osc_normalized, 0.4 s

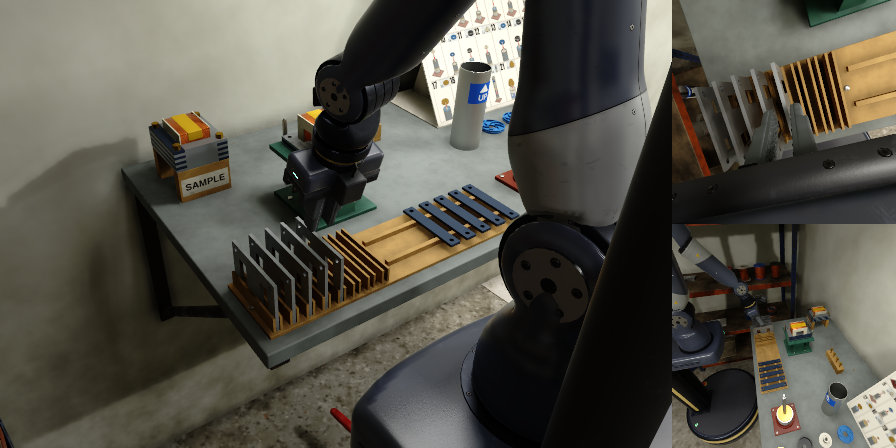R 403 45 110, 32 0 -95, 0 -100 0, 16. Base. Camera -153 405 566, 67 -47 -58, -56 -83 1

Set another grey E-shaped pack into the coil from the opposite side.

[0.007, -0.007, -0.004, 0.000, 0.000, 0.000, 0.71, 0.000, 0.000, 0.000]
